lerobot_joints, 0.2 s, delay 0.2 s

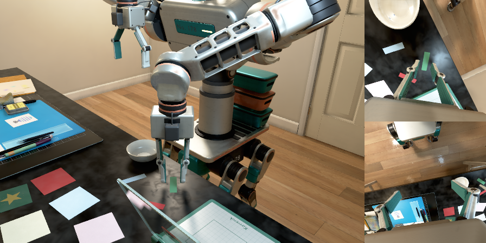R joints 139 10 -96 97 -94 105 -129, 495 7 979, 0 0 -100, 0 100 0, 144. L joints -42 137 43 94 133 -76 104, 633 363 785, 0 0 -100, -72 70 0, 36. Torso joints 154. Camera 1064 839 1244, -63 -65 -43, -72 69 1
{"right_j1.pos": 138.7, "right_j2.pos": 10.5, "right_j3.pos": -95.7, "right_j4.pos": 96.6, "right_j5.pos": -93.8, "right_j6.pos": 105.5, "right_j7.pos": -129.4, "right_grip.pos": 100, "left_j1.pos": -41.6, "left_j2.pos": 136.5, "left_j3.pos": 42.7, "left_j4.pos": 94.1, "left_j5.pos": 132.9, "left_j6.pos": -76.2, "left_j7.pos": 104.1, "left_grip.pos": 25, "t1.pos": 153.7}

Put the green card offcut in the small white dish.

{"right_j1.pos": 138.7, "right_j2.pos": 10.5, "right_j3.pos": -95.6, "right_j4.pos": 96.6, "right_j5.pos": -93.8, "right_j6.pos": 105.5, "right_j7.pos": -129.4, "right_grip.pos": 100, "left_j1.pos": -41.8, "left_j2.pos": 136.6, "left_j3.pos": 42.2, "left_j4.pos": 94.6, "left_j5.pos": 132.2, "left_j6.pos": -75.0, "left_j7.pos": 105.4, "left_grip.pos": 25, "t1.pos": 153.7}
